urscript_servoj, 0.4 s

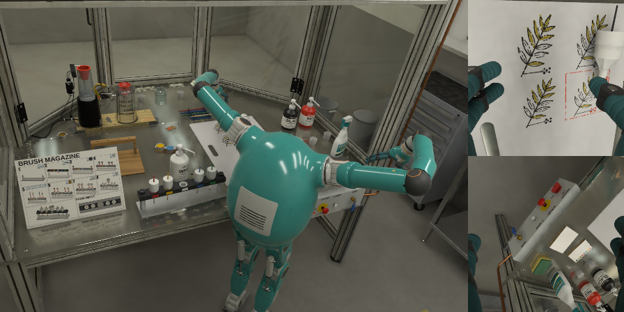R joints 74 132 -58 121 143 -83 -90, 241 -379 345, 5 41 -91, -20 90 39, 126, tips 0 -75 146, 12 74 147, -12 74 147. L joints 79 92 -88 59 -59 62 -61, 486 643 185, 33 -5 -94, 73 -62 29, 86, tips 0 52 146, 12 -51 147, -12 -51 147. Torso joints 487. Base. Camera -1331 -440 1334, 72 37 -58, 52 -85 11
servoj([1.2835, 2.2995, -1.0130, 2.1135, 2.5028, -1.4508, -1.5673]) # right
rq_move(0) # right
set_thumb([0.000, -0.075, 0.146]) # right
set_index([0.012, 0.074, 0.147]) # right
set_middle([-0.012, 0.074, 0.147]) # right
servoj([1.3724, 1.6109, -1.5445, 1.0316, -1.0258, 1.0796, -1.0658]) # left
rq_move(82) # left
set_thumb([0.000, 0.052, 0.146]) # left
set_index([0.012, -0.051, 0.147]) # left
set_middle([-0.012, -0.051, 0.147]) # left
set_torso([0.487])
set_base([0.000, 0.000, 0.0000])

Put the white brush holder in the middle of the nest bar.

servoj([1.2839, 2.3017, -1.0158, 2.1129, 2.5031, -1.4505, -1.5710]) # right
servoj([1.3739, 1.6138, -1.5446, 1.0376, -1.0280, 1.0784, -1.0622]) # left
set_middle([-0.012, -0.051, 0.146]) # left
set_base([0.007, -0.004, 0.0010])
